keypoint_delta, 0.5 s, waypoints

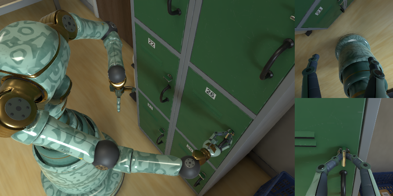R 261 675 338, 79 0 61, 61 -8 -79, 2, tips 0 -7 97, 0 6 97. L -111 815 571, 0 100 0, -12 0 -99, 83, tips 0 50 96, 0 -49 97. Camera 1468, 0 81 58, 100 0 0

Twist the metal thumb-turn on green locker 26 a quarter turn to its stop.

R500501500508512490492485511t500530472i500464456 L500500500500500500500500500
